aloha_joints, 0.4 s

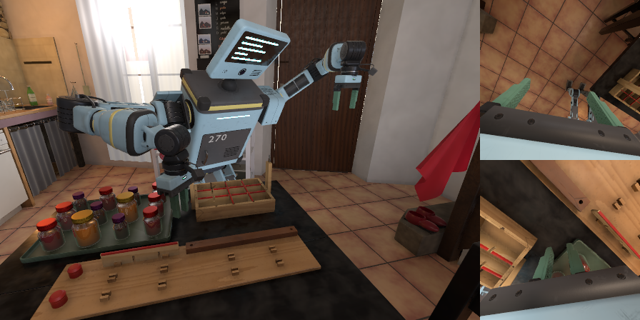R joints 145 67 -118 115 -85 80 11, 457 -356 830, -1 0 -100, 56 -83 0, 26. L joints 7 127 45 97 124 -97 32, 465 367 1080, 0 0 -100, 0 -100 0, 110. Torso joints 315. Base. Camera 1002 -505 1172, -79 51 -33, 55 84 -1
[0.121, 2.216, 0.780, 1.698, 2.170, -1.691, 0.553, 1.00, 2.532, 1.178, -2.063, 2.012, -1.491, 1.397, 0.192, 0.24, 0.315, 0.000, 0.000, 0.000]

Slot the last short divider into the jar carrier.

[0.126, 2.219, 0.783, 1.693, 2.173, -1.698, 0.552, 1.00, 2.533, 1.199, -2.103, 1.694, -1.459, 1.393, -0.631, 0.24, 0.312, 0.000, 0.000, 0.000]
